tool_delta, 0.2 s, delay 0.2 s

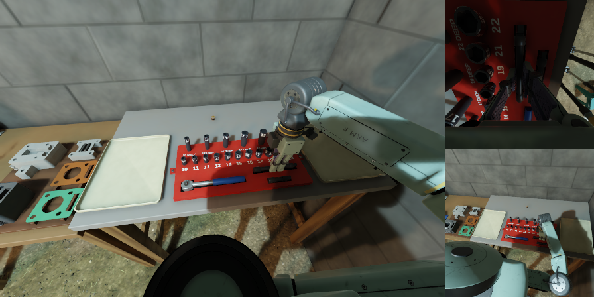R 176 420 323, 0 100 -1, 14 -1 -99, 12. Base. Camera 459, 0 73 69, 100 0 0

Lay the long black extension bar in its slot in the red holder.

R500500506500500500488 B500500500
